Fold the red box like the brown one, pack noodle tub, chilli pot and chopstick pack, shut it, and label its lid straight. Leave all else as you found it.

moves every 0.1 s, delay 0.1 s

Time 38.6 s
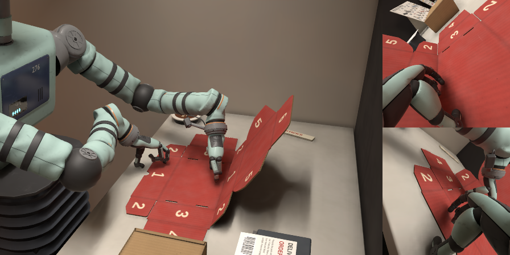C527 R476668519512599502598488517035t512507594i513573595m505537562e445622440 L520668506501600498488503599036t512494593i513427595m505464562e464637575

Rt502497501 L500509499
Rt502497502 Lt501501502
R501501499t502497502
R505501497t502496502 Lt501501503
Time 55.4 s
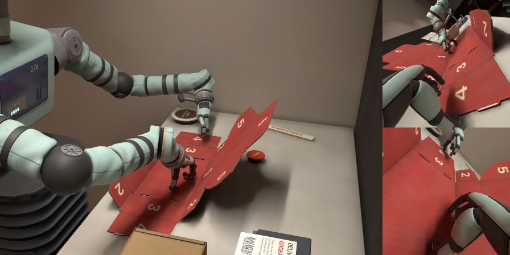C527 R499668494501600500563499578037t511504594i512572595m505537562e447608415 L514666562504593464493536593039t510497594i513427595m505464562e442636603

Rt506502504 L499503495493500500500t506497501
Ri500501501 L499502495493500500500t507496501
R499511498 L499500494494500501500
Rt506503503 L499498494494499501500t508495501
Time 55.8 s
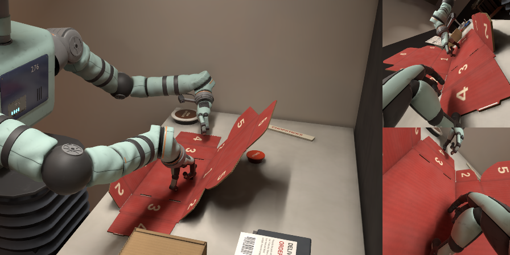C527 R499668494501600500563499578037t511504595i513572596m505537562e447608415 L514665562503590457494543590040t510498595i513427595m505464562e442637602

Rt507503503i500502500 L499496494494499500500t508494500
Rt507504503 L498494494t508492500
Ri500503500 L498492493t508491499
L498490493t508490498
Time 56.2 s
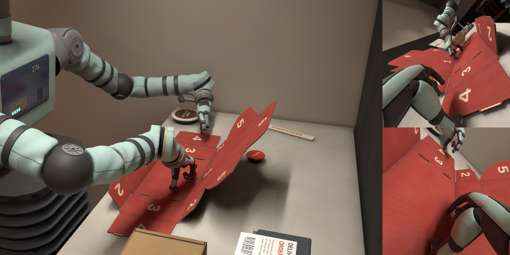C527 R499668494501600499563500578038t512504595i513572595m505537562e447608414 L514663562504589455494546589041t512499596i513427595m505464562e442637603

Rt507505503 L498489491t508489498
L497486487502500501500t508489497
Rt507506503 L497483483505500501500t507488497
Ri499502501 L495485478509499502500
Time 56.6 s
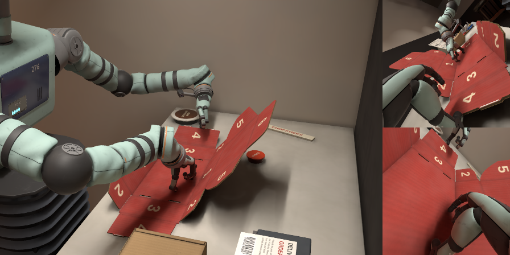C527 R499668493501600499563500578039t512503595i513573595m505537562e447608414 L513656559504591460494541591037t514496594i513427595m505464562e442634605

Rt507507503 L494488474512499502500e504496502
Rt508507502 L494492472511500502500
Rt509508502 L494496473510499502500
L494494477506499501500t502497501
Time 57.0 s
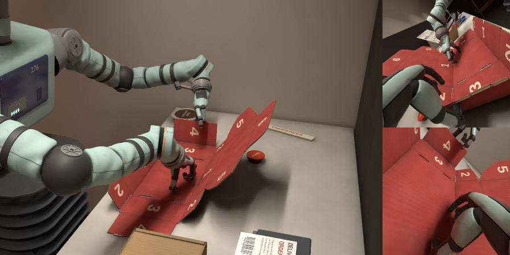C527 R499668493501600500563499578038t513505594i513575596m505537562e447608414 L510652548502598479492521598031t519489593i513427595m505464562e445631606

L495495483t500499501
L501499503t499500501
Ri500499500 L507503524t498501501
L509506532t497502501
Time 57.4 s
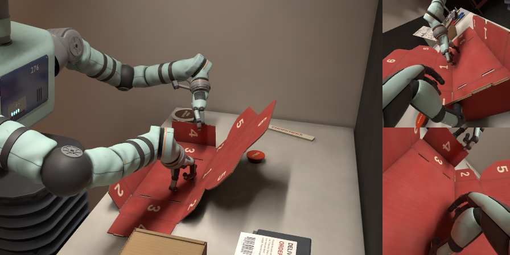C527 R499668493501600500563499578038t513505594i512575596m505537562e447608414 L510652550502598479492521597032t518490594i513427595m505464562e445630607

Rt507508502 L509505531t497502501
L507492522t497502501
Ri500498500 L504479511t497503500
L502483505
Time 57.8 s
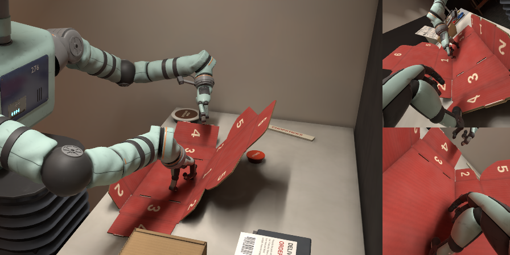C527 R499668493501600500563500578038t513505594i513574595m505537562e447608414 L514648560502598479492521597035t514493595i513427595m505464562e446626610

hold
Ri500498500
hold
Ri500498500
hold
Ri500498501 L501500500
L502501501
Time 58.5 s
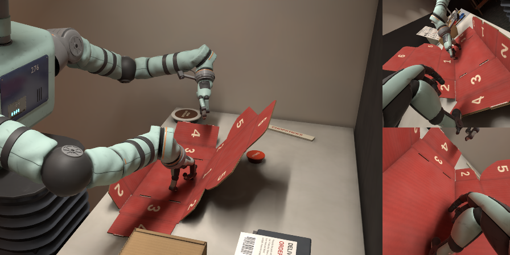C527 R499668493501600500563500578038t513505594i512573595m505537562e447608415 L514648560502598479492521597036t513494595i513427595m505464562e446625610

L502501501
Ri501498500
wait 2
Li499499500
Lt514493503i500492502m500500506
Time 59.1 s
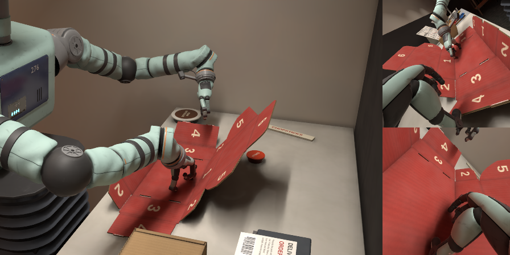C527 R499668493501600500563500578037t513505594i513573595m505537562e447608415 L514648560502598479492521597036t513494595i513427595m505464562e446625610

Ri500499501 Lt536475500i502478502m498489529
Lt545455488i507462492m497450542
Lt531441474i507467488m498414518
Lt502441466i507481489m500425495
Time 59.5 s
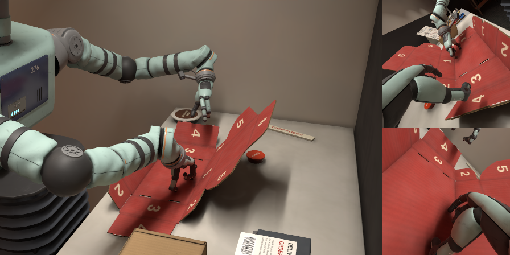C527 R499668493501600500563499578037t513505594i513572595m505537562e447608414 L514648560502598479492521597037t564443580i519387588m502398604e446625610

Li504492493
Lt487481487i502495496
Rt506509503 Lt491495500i501501501m501506505
Ri500500501 Lt493505508i502508507m501546516
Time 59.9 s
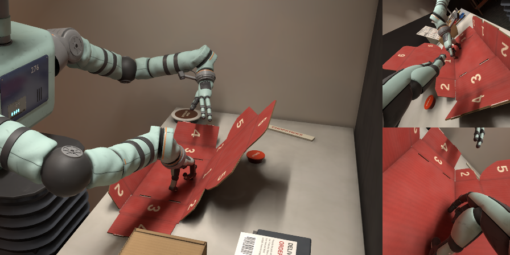C527 R499668493501600500563499578037t513505594i513572595m505537562e447608414 L514648560502598479492521597020t550415564i522383586m504382595e446625610

Lt490512513i502519514m501582494
Lt483517513i502521514m501575459
Lt484513508m501540450
Lt488508504
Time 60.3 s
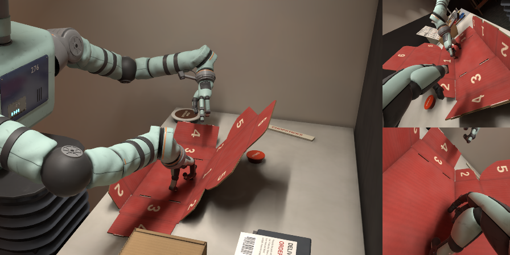C527 R499668493501600500563499578037t513505594i513572596m505537562e447608414 L514648560502598479492521597000t533430578i524404600m505466565e446625610

Ri500501500 Lt494503501i500504502
Lt498502501m500500496
L491500502501500500500
L458500508502498500500e461504517
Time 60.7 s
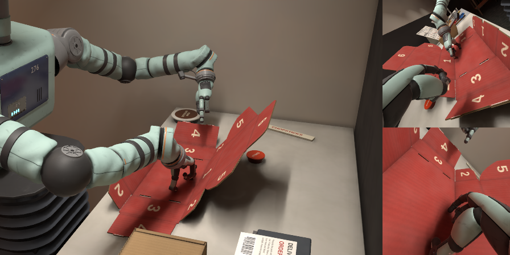C527 R499668493501600500563500578037t513505594i513572595m505537562e447608415 L512648561502598480492520598000t528433579i524407602m505466554e445625611

L427500514503497501500t500501500e431504526
L423501514504497501500e427500522
L435503510504497502500e437498513
Ri500501500 L450504506504497502500
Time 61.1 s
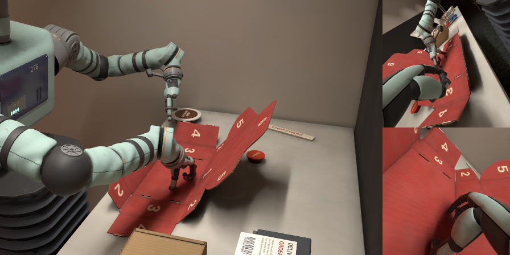C527 R499668493501600500563500578037t512505594i512573595m505537562e446608415 L479649567503599486486514598000t528434579i524408602m505466554e415626620

L464506503504497502500
L479508501504497502500
Ri500501501 L492515499504497502500
Rt507508503 L507534494504497502500
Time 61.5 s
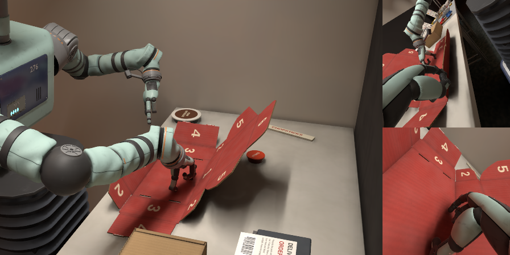C527 R499668493501600500563500578037t512505594i512573595m505537562e447608415 L471653568502600492482508598000t528434579i524408602m505466554e403626620

L518545490503498501500e512529482
Rt508508502 L524528493e520521486
L526507497501502500500e527506496
L526496496501504500500e531499500
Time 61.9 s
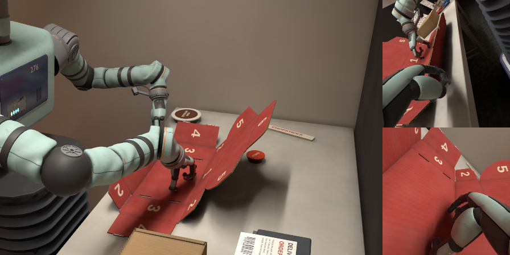C527 R499668493501600500563499578037t512505594i513573596m505537562e447608415 L480666565501600495481505598000t528434579i525408602m505466554e412634615

L524492491500505500500e532497499
L521489487500507500500e531495498
L517489483500508500500
Ri500502500 L513491479500508500500i499499500
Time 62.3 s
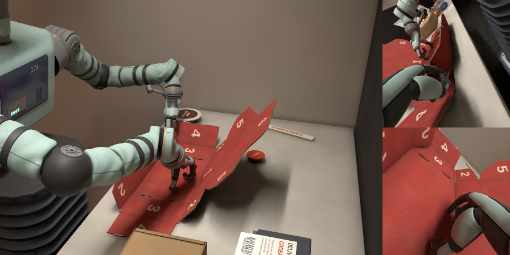C527 R499668493501600500563499578037t512505594i513573596m505537562e446608415 L490662558500600496493504600000t528434579i524409602m505466554e426632614

L510492476500509500500
L507494475500511500500
L505496476501514500500i500498499
L503496478502516499500
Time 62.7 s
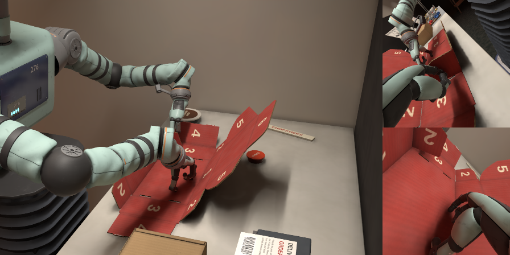C527 R499668493501600500563499578037t513505594i513573595m505537562e446608415 L493659547500600498513502599000t528434579i524410603m505466554e438630610

L502498479503516499500
L498500477502515500500i500496498
L493503477501513500500e515506486
L487506480500511500500i501496498e506510488
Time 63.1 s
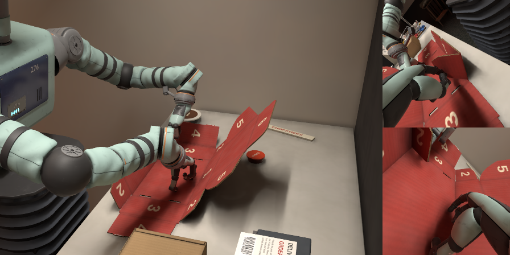C527 R499668493501600500563499578037t513505594i513573595m505537562e447608415 L491660538500600501532499595000t528434579i523408602m505466554e447630605

L485507484500509500500
L491504492
L500500501499500500500
Ri499501501 L510495511499494500500i501499500
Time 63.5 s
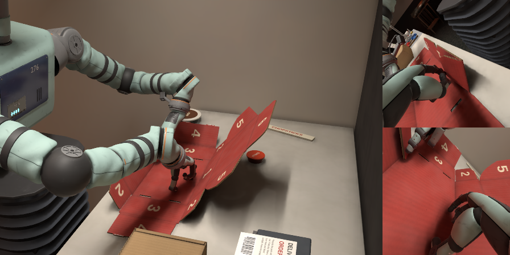C527 R499668493501600500563499578037t513505594i513573595m505537562e447608415 L488661535500600500538500593000t528434579i524405600m505466554e448632603

L517491520500489501500
L513493525499487501500
L507497525498486500500i500501501
L501500521498485500500i500502501e478504510
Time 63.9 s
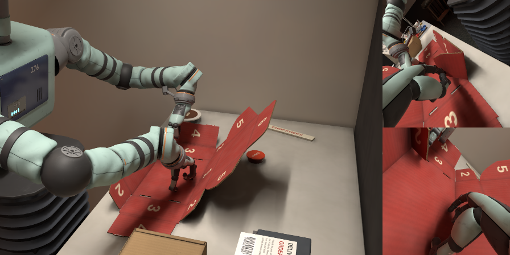C527 R499668493501600500563499578037t513505594i513573595m505537562e446608414 L493659545500600498518502598000t528434579i525405601m505466554e443630608

L498501519498485500500i500503501
L497502521498486500500
L502502523498488500500
L520499520497492500500
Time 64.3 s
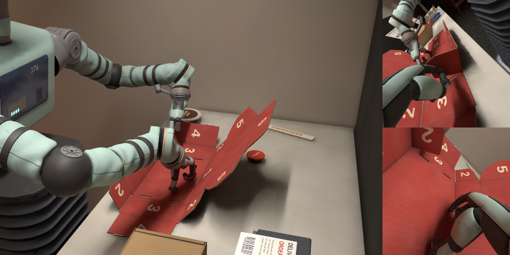C527 R499668493501600500563499578037t513505594i513573595m505537562e446608414 L492660553501600495499505600000t528434579i525408602m505466554e433631612

L537497516496496500500
L544496513496498500500
L545497511496499500500e532498484
L546498509497500499500e535498479
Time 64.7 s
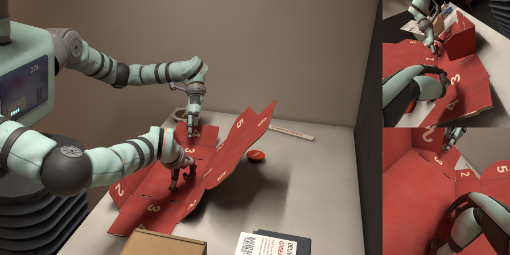C527 R499668493501600500563499578037t513505594i513573595m505537562e446608414 L513659559500599487495513599000t528434579i525408602m505466554e444630608

L546500506498501499500
L545502502500502499500
L543505496501502499500
L539514488
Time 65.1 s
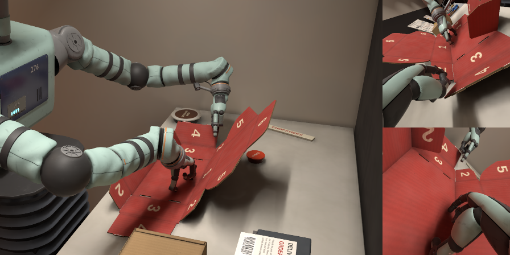C527 R499668493501600500563499578037t512505594i513573595m505537562e446608414 L530660560500599486497514599000t528434579i525408602m505466554e461626596

L532521483
L517514488501501499500
hold
Rt507509503 L501500500
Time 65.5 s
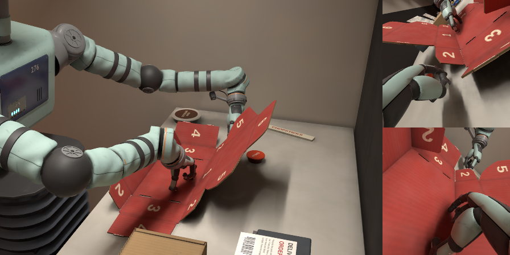C527 R499668493501600500563499578037t513505594i513573595m505537562e446608414 L538666555500599486498514599000t528434579i525408602m505466554e469625586

hold
hold
L497502489498500500500
L493504481497500500500
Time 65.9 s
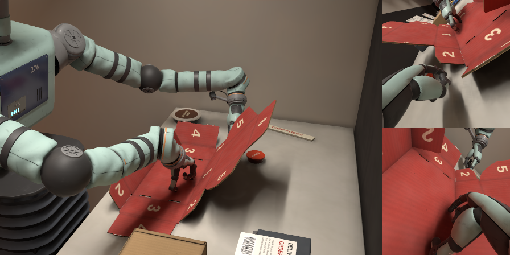C527 R499668493501600500563499578037t513505594i513573595m505537562e446608414 L538666553500599485498515599000t528434579i525408602m505466554e468626586

Rt507509503 L488503489497500500500
L482500501
L478498506499501500500
L477496506500503500500
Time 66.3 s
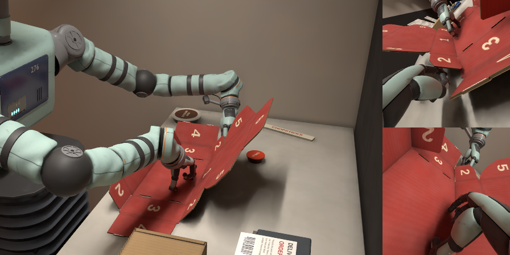C527 R499668493501600500563499578037t513505594i513573596m505537562e446608414 L530667551501599483499517599000t528434579i524408602m505466554e461630591

L479491500501505501500
L481487493501505501500
L483486487502505500500i500499500
L484488483504503500500
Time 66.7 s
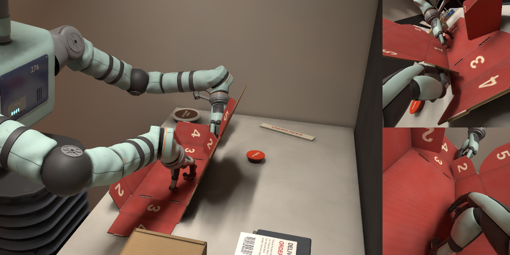C527 R499668493501600500563499578037t512505594i513573596m505537562e446608414 L520661548500599487506513599000t528434579i524409602m505466554e457630596

L485491480505498501500
L485493479505492501500i500498499
Ri500502500 L485496479504487501500e489508503
L486498479503485500500e489511501
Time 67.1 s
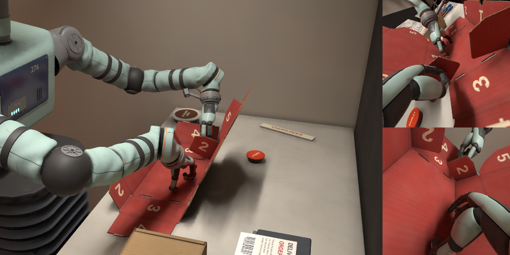C527 R499668493501600500563499578037t512505594i513573595m505537562e446608415 L513659539501600495491505599000t528434579i523409603m505466554e453632599

L489501478501485500500i501497499e491511498
Rt506509503 L493504477500485501500
L499507477500486500500i501497499
L502510478500488500500
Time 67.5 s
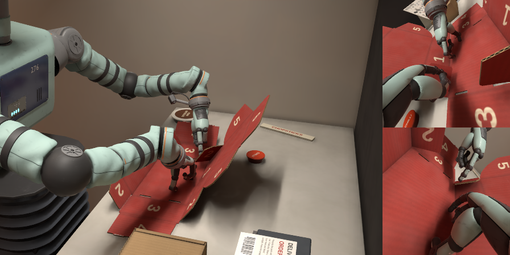C527 R499668493501600500563500578037t512505594i513574595m505537562e447608415 L511661530502600496472504596000t528434579i524407602m505466554e450636597

Rt506508503 L502506487499493500500
L501501498
L499494512500506500500i500499499
L498490522500512500500
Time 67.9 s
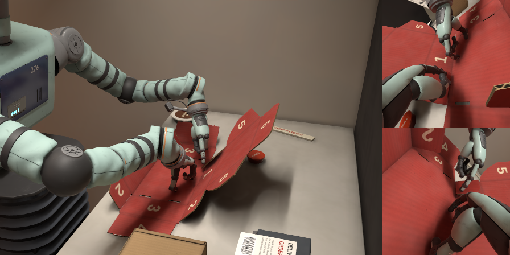C527 R499668493501600500563500578037t512505594i513574595m505537562e447608415 L511661529502600495469505595000t528434579i525406601m505466554e450637596

L502492525500514500500
Ri499501501 L507495524499515500500i500501500
L511498520498514500500e509493499
Ri500500501 L513500518498514500500i499501501e511495495
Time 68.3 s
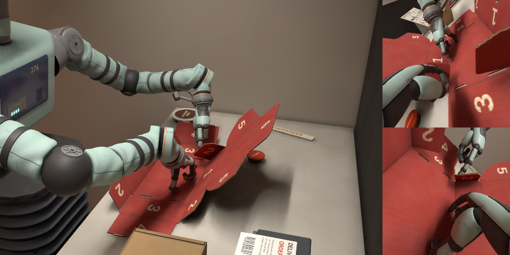C527 R499668493501600500563499578037t512505594i512573596m505537562e447608415 L514659540501600493494507600000t528434579i525407601m505466554e452632599

L514502520497513500500
L513502522496510500500i500501501
L500491521499502500500
Rt506507502 L486478517502494500500
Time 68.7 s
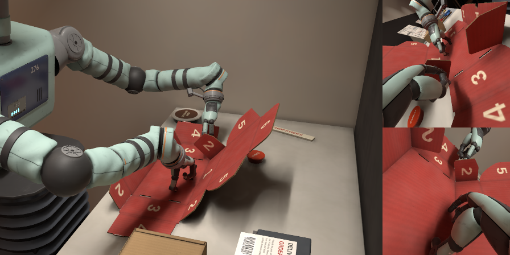C527 R499668493501600500563499578037t513505594i513573596m505537562e447608414 L517658547500599489504511599000t528434579i524408602m505466554e454629600

L480472508503491500500
Ri500501500 L481471499502491501500
L482470495500491501500
L483471494499492501500e491489512
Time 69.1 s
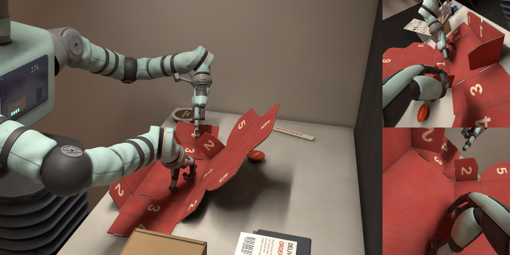C527 R499668493501600500563499578037t512505594i513573595m505537562e447608414 L507643548502600492488508599000t528434579i524408602m505466554e448623610

L489482496
L497494499500499500500
hold
hold
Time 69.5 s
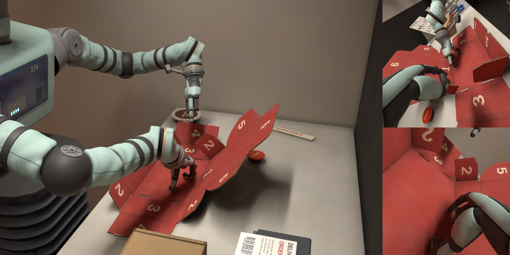C527 R499668493501600500563499578037t512505594i513573595m505537562e446608415 L505640548502600492486508599000t528434579i524408602m505466554e446621612

L495500500496490506500
L488501501493479511500
Rt505508503i500500501 L488501504492476512500
L491502505492476512500e477506508
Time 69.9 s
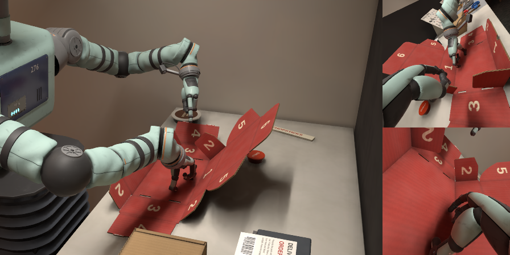C527 R499668493501600500563499578037t512505594i513573595m505537562e446608415 L501640548492598483460513591000t528434579i524408602m505466554e440622615

L493503507492476512500e477507506
L495504510492476512500
L496505512492476512500
L497506513492477511500
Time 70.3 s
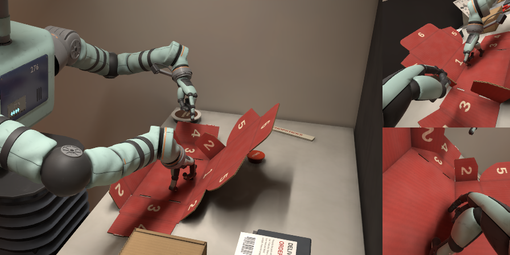C527 R499668493501600500563499578037t512505594i512573596m505537562e446608415 L498642552483592464424511564000t528434579i524408602m505466554e429623619

L498507517494480510500
L500510522495483509500
L503517530495485507500e480508499
L505523539496487506500e481511497
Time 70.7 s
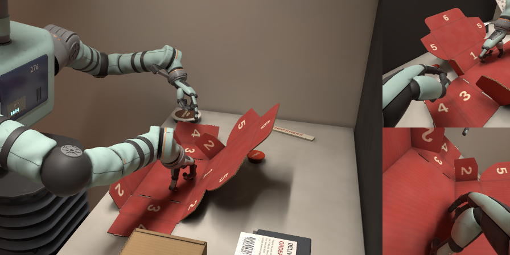C527 R499668493501600500563499578037t512505594i513573596m505537562e446608415 L498647561482586453410506544000t528434579i524408602m505466554e420625620

L508527546497488506500e486509497
L509528547497488506500e491508496
L505522526498493504500e495507496
L500515501
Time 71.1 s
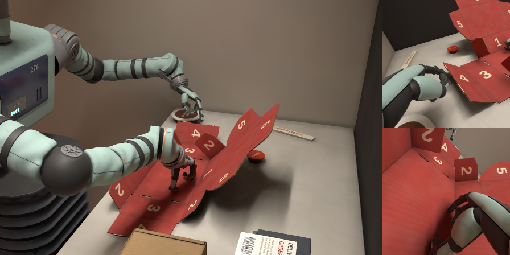C527 R499668493501600500563499577037t512505594i512573596m505537562e446608415 L501659578483582446404500529000t528434579i524408602m505466554e415629618

Ri501500500 L498511491
L498509490
L499506494
hold
